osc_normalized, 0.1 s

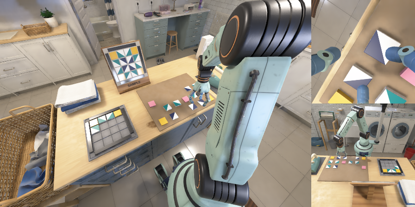R 279 -278 70, -26 1 -97, 97 2 -26, 66, tips 0 -41 147, 36 20 146, -36 20 147. Base. Camera 41 175 601, 53 -29 -79, -48 -88 0

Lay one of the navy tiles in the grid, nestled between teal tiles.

[-0.021, -0.091, -0.026, -0.007, -0.001, 0.005, 0.07, 0.000, 0.000, 0.000, 0.000, 0.000, 0.000, 0.000, 0.000, 0.000, 0.000, 0.000, 0.000]
